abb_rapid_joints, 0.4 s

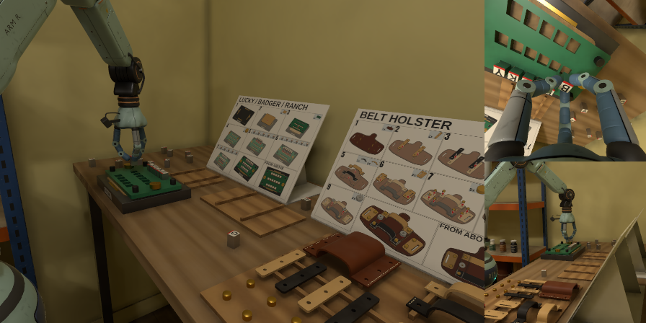R joints -39 28 96 -7 50 -39, 394 326 94, 1 0 -100, 14 99 0, 16, tips 0 -14 146, 14 8 147, -16 8 146. Torso joints 259. Base. Camera 1 -541 337, 68 68 -27, 71 -70 3
MoveAbsJ [-38.9,27.8,95.6,-7.3,49.7,-38.9], vmax, fine, tool0;
g_MoveTo 15.9;
Set_thumb [0.0,-14.1,145.7];
Set_index [14.4,7.6,146.6];
Set_middle [-15.5,8.1,146.3];
Set_torso [259.2];
Set_base [0.0,0.0,0.0];

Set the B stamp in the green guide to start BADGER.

MoveAbsJ [-38.6,29.2,96.3,-7.3,47.4,-39.0], vmax, fine, tool0;
g_MoveTo 1.0;
Set_thumb [0.0,-8.1,143.2];
Set_index [1.8,2.7,140.7];
Set_middle [-2.7,2.9,140.3];
Set_base [0.1,0.0,0.0];
